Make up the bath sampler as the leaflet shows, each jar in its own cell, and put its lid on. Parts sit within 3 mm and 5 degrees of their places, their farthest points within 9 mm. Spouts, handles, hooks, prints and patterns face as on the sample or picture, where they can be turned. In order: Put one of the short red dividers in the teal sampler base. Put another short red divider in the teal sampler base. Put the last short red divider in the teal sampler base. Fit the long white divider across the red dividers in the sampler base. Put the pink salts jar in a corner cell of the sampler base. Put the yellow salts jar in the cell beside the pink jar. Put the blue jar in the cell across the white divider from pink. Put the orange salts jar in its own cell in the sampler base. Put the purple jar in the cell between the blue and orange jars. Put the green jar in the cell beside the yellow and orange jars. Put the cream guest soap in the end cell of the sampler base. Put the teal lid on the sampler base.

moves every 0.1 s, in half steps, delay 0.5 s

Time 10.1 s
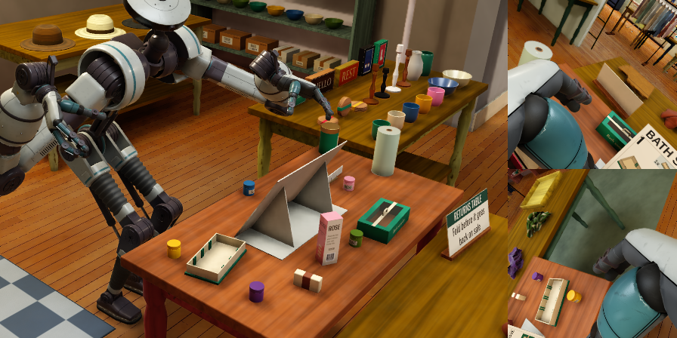C527 R393694664590543499482537409119t521486652i530630654m506630655e302762721 L557699745519549415404491474119t521513652i530370654m506370654e541738876

hold
R500496500 L500496500e495512491
R500486500e498488499 L500484500e480530471
R500474500e497476500 L498472499e468534457
R500464500e497464500 L498460499e463524453
R499454502e498456496 L500452500e463512453
R499444502498500499500e500450487 L500442500500500497500e464502449
R500446500e500452487 L498446499e469494455
R498454499e502458491 L498454499e473488466
R500456500e502460494 L498456499e474484472
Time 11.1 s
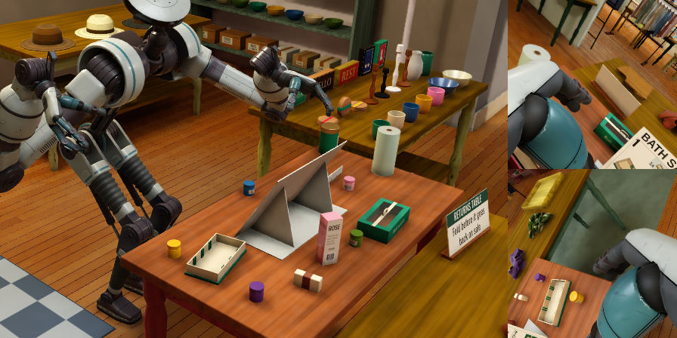C527 R393689664590543499482537409119t521486652i530630654m506630655e302759720 L557694745519549415404491474119t521513652i530370654m506370654e537742870

R500456500e502460494 L500454500e474480475
R499456502e504460495 L500456500e475478477
R499458502e502462497 L500458500e472476478
R500456500e504460495 L500454500e471474475
R500458500e502460497 L498456499e469474478
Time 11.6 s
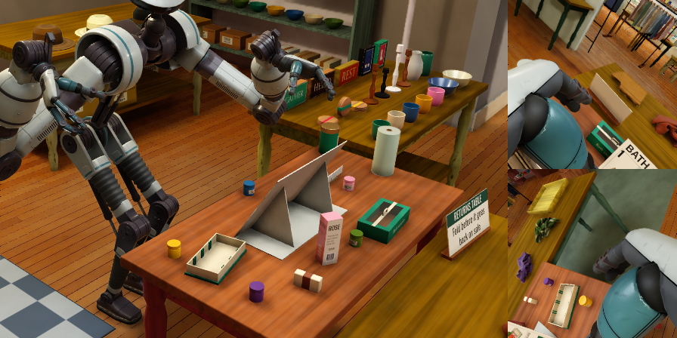C527 R393676664591542499482536408119t521486652i530630654m506630655e301746718 L557680746519548415404492474119t521513652i530370654m506370654e529742859

R500456500e504460495 L498456499e466474475
R500456500e505460497 L500458500e461476475
R500458500e505462497 L500460500e457478474
R500464500e507466501 L500468500e451480474
R501474498e507472508 L501480498e445486479
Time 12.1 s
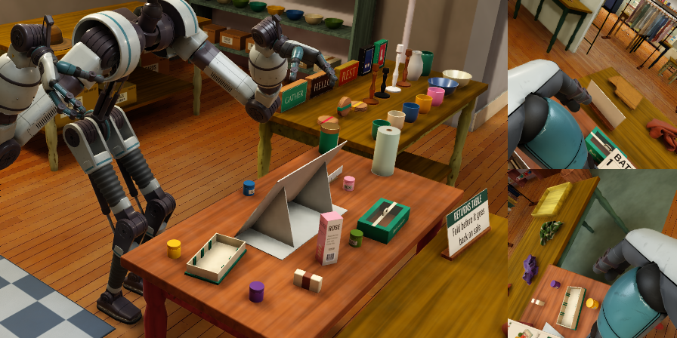C527 R393663664591542499482536408119t521486652i530630654m506630655e302735716 L557667746519548414404492474119t521513652i530370654m506370654e522736852

R501488498502500501500e505484507 L501496498e446500475
R503500500e504496501 L503508500500498503500e460512473
Le482512481
L501496498
R500496500
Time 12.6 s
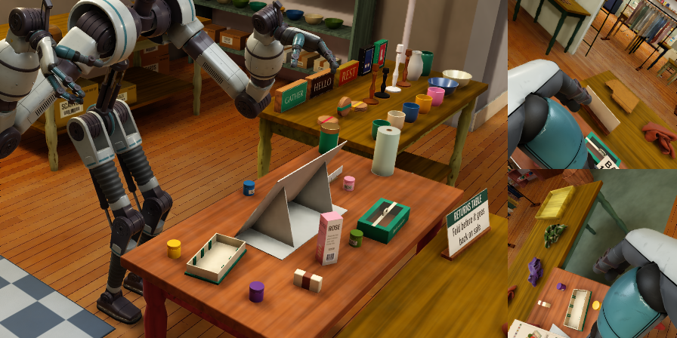C527 R393653664591542499482536408119t521486652i530630654m506630655e304725715 L557657746519548414404492474119t521514652i530370654m506370654e511729845

hold
hold
B503496498
B507491496
B511485494
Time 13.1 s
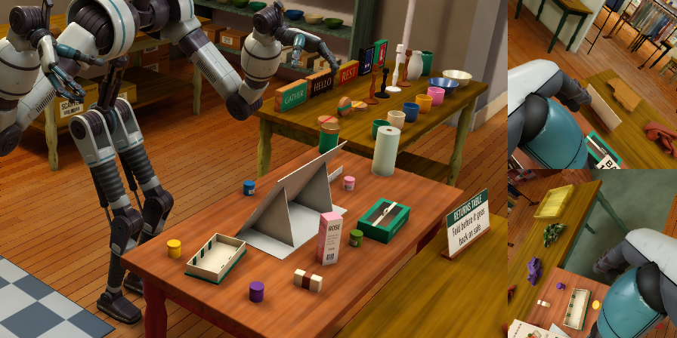C527 R393653664590543499482537409119t521486652i530630654m506630655e305723716 L557658745519549415404491474119t521514652i530370654m506370654e502730840

B515480493
B518475491
B521472489
B523469487
B525466486
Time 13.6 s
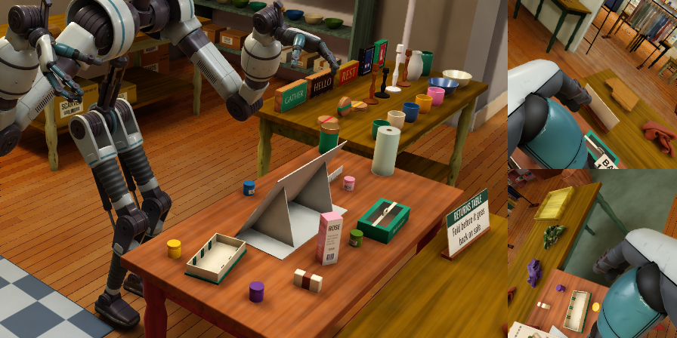C527 R392652662590543498481536409119t521486652i530630654m506630655e304723715 L557658742518548414404491474119t521514652i530370654m506370654e503730838

B527464486
B528463486
B528463485
B527463485
B526464486
